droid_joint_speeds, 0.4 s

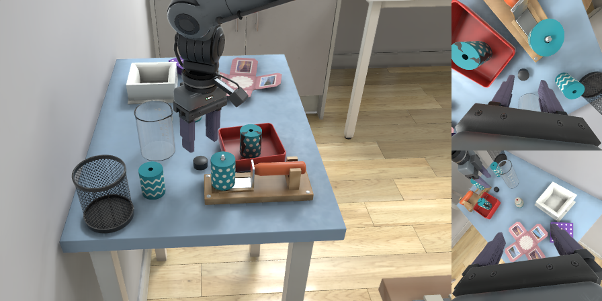R joints 29 36 -45 117 -67 -37 -98, 427 -43 239, 30 51 -80, 77 -63 -12, 94. L joints 51 48 -74 76 -66 -23 59, 487 353 79, 5 2 -100, 78 63 5, 51. Torso joints 685. Base. Camera 467 1075 612, -3 -79 -62, -100 5 -1

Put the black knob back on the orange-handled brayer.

[0.00, 0.00, 0.00, 0.00, 0.00, 0.00, 0.00, 0.00, -0.03, -0.18, 0.05, -0.31, -0.02, 0.06, 0.24, 0.46, 0.000, 0.000, 0.000, 0.000]
